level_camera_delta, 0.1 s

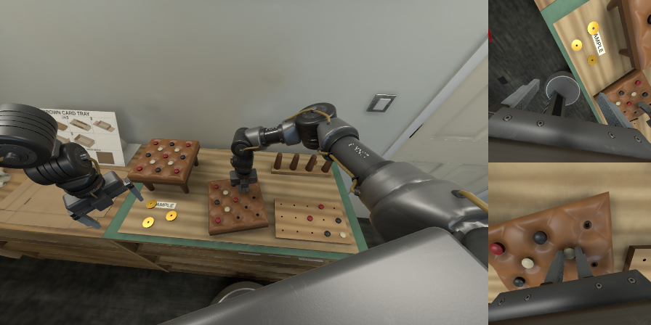R -3 673 428, 0 100 1, 99 0 12, 22. L -367 464 224, 0 100 0, 71 0 70, 110. Base. Head -16 49. Camera 749, 0 75 66, 100 0 0

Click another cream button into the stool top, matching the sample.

R500507501500500500478 L499501502500500500500 B500500500
